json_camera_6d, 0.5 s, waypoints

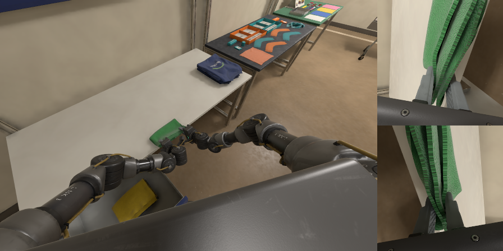R -49 28 905, -61 -27 75, -30 -79 -54, 16. L -164 107 831, -57 -20 79, 36 81 46, 18. Base. Head -14 54. Camera 1602, 0 -58 -81
{"right": {"position": [-0.049, 0.028, 0.905], "rotation": [-0.734, 0.553, -0.396, -0.304, -0.787, -0.536], "gripper": 0.016}, "left": {"position": [-0.164, 0.107, 0.831], "rotation": [0.735, -0.551, 0.396, 0.360, 0.811, 0.460], "gripper": 0.018}, "base": [0.000, 0.000, 0.000], "head": [-0.248, 0.950]}

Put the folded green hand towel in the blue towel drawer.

{"right": {"position": [-0.046, 0.005, 0.868], "rotation": [-0.743, 0.544, -0.391, -0.413, -0.831, -0.372], "gripper": 0.011}, "left": {"position": [-0.155, 0.083, 0.781], "rotation": [0.753, -0.535, 0.382, 0.441, 0.842, 0.311], "gripper": 0.012}, "base": [0.000, 0.000, 0.000], "head": [-0.249, 0.950]}
